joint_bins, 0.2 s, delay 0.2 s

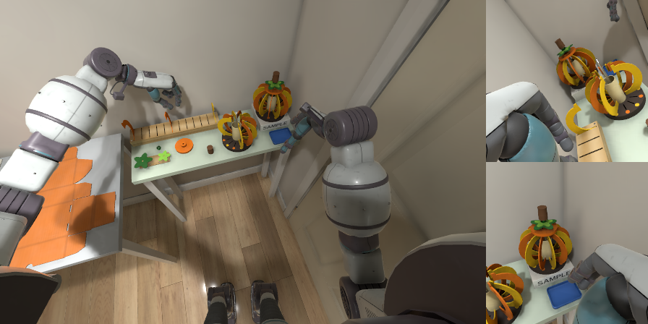R joints 10 13 1 133 15 -93 49, 537 -196 212, 12 46 -88, 88 -46 -12, 119, tips 21 -14 152, 30 130 154, 6 130 155. L joints 48 41 -33 85 83 -67 -50, 737 233 189, 10 -13 -99, -39 91 -16, 0, tips 22 -43 153, 24 -73 155, 8 -55 93. Torso joints 554. Base. Camera 115 -4 758, 51 -3 -86, -6 -100 0

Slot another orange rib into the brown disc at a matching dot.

128 128 128 128 128 128 128 255 128 128 128 128 128 128 128 128 128 126 128 130 121 131 131 117 1 128 128 128 128 128 128 128 128 128 128 128 128 128
